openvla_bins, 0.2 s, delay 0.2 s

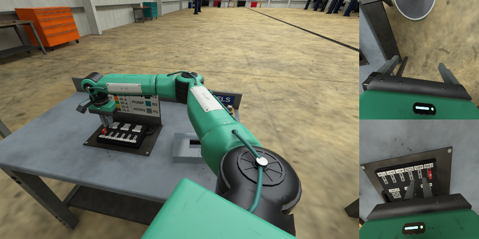R -334 23 750, -1 79 61, -98 -13 16, 18. L -438 154 129, 0 80 61, -53 51 -68, 110. Base. Head -58 37. Camera 575, 0 -80 -61

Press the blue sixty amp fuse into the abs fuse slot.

166 131 125 128 128 128 43 128 128 128 128 128 128 255 128 128 128 128 128
